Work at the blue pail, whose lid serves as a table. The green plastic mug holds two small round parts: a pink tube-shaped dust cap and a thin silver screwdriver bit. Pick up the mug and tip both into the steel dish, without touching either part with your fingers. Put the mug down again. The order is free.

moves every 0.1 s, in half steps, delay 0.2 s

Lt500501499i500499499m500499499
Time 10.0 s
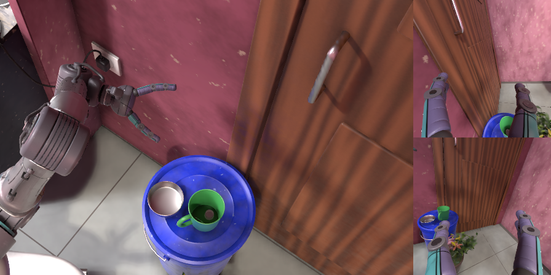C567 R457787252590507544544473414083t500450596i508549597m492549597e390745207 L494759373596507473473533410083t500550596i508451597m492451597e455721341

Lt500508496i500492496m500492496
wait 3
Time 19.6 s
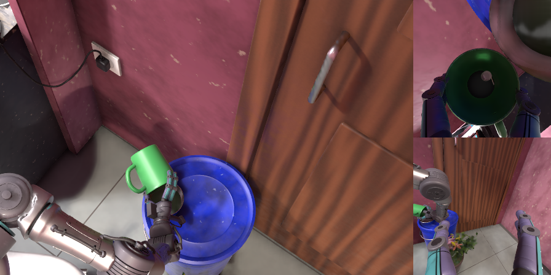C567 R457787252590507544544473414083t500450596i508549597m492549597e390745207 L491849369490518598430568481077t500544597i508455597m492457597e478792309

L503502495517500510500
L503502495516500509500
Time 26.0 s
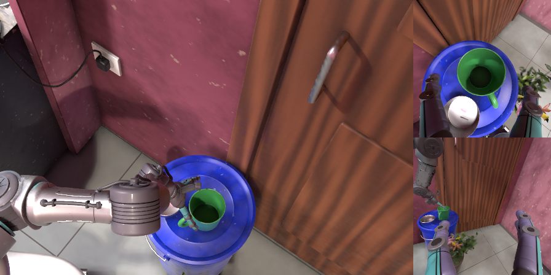C567 R457787252590507544544473414083t500450596i508549597m492549597e390745207 L510835355557582501502500400083t500558591i508443593m492443593e482751325

L478454499
L487474501
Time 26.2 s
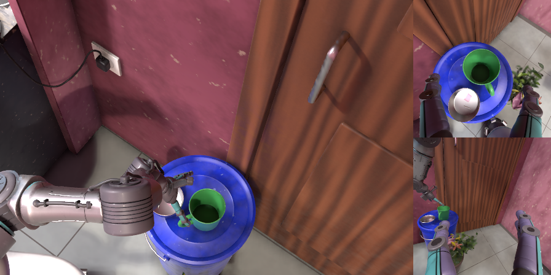C567 R457787252590507544544473414083t500450596i508549597m492549597e390745207 L506828355558582501502500400083t500558591i508443593m492443593e479744324

hold
hold
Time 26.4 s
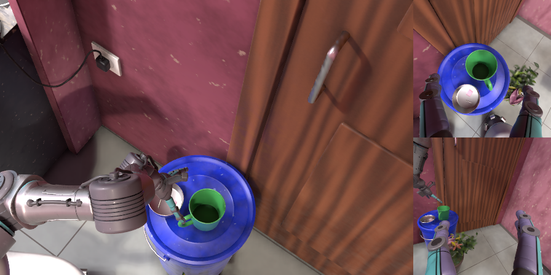C567 R457787252590507544544473414083t500450596i508549597m492549597e390745207 L504824355557582501502500400083t500558591i508443593m492443593e478742324

hold
hold
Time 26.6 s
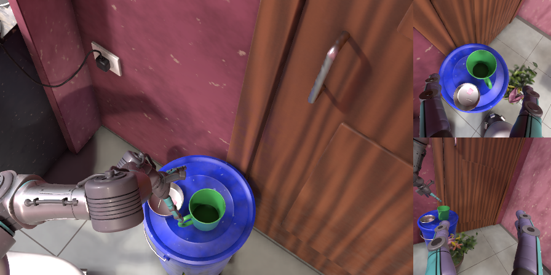C567 R457787252590507544544473414083t500450596i508549597m492549597e390745207 L504823355557582501502500400083t500558591i508443593m492443593e477741324

hold
hold
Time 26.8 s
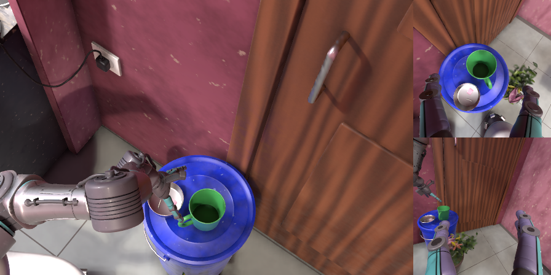C567 R457787252590507544544473414083t500450596i508549597m492549597e390745207 L504823355557582501502500400083t500558591i508443593m492443593e477741324

hold
hold
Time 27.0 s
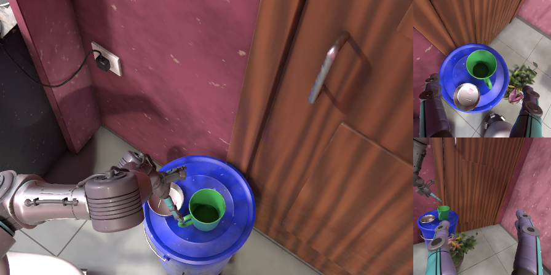C567 R457787252590507544544473414083t500450596i508549597m492549597e390745207 L504823355557582501502500400083t500558591i508443593m492443593e477741324

hold
hold
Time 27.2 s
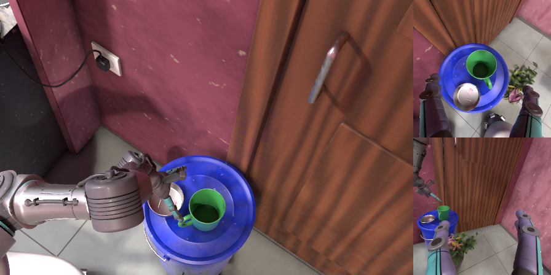C567 R457787252590507544544473414083t500450596i508549597m492549597e390745207 L504823355557582501502500400083t500558591i508443593m492443593e477741324

done
